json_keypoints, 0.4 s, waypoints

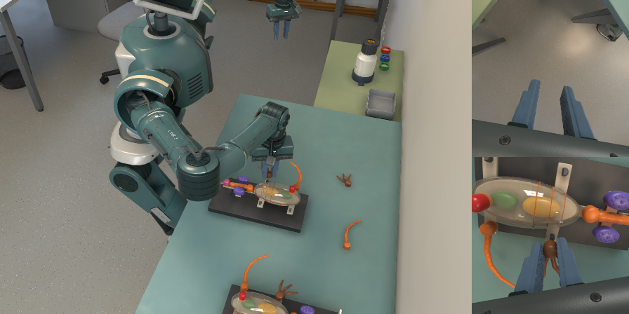R 368 -199 102, -1 0 -100, -96 -28 1, 17. L 328 441 172, 0 -1 -100, -89 -47 0, 27. Base. Camera 421 -1053 1014, -12 70 -71, 98 18 1
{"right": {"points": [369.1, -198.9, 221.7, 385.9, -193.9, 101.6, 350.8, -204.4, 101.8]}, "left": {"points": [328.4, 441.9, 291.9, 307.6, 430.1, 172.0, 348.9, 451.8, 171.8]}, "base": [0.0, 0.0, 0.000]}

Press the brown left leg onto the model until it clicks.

{"right": {"points": [365.4, -197.8, 212.9, 379.4, -194.6, 92.9, 352.6, -203.3, 92.9]}, "left": {"points": [328.6, 440.9, 292.2, 307.8, 430.2, 172.3, 349.2, 451.5, 172.2]}}
